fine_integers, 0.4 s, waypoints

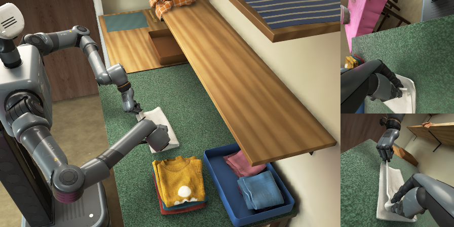R 527 -197 53, 2 20 -98, 35 92 20, 0, tips 16 37 124, 24 52 125, 6 45 63, -14 43 56. L 496 27 51, 63 10 -77, 38 83 41, 0, tips 14 -42 124, 24 -54 126, 6 -45 63, -14 -43 56. Base. Camera 337 -1094 1070, 20 71 -68, 96 -29 -2
52670,-19650,5265,-5501,-30584,-3177,0,1563,3726,12421,2388,5181,12531,560,4519,6336,-1355,4271,5625,49604,2747,5119,6794,23947,3756,0,1421,-4168,12425,2404,-5370,12580,560,-4510,6302,-1356,-4277,5623,0,0,0

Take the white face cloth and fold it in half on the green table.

52421,-19785,4865,-5140,-30751,-3159,19,1873,5584,11771,2212,3357,11703,560,4521,6327,-1344,4275,5618,49163,2670,4519,6800,23940,3752,0,1898,-6061,11766,2317,-3506,11792,560,-4512,6340,-1338,-4218,5670,9,0,1
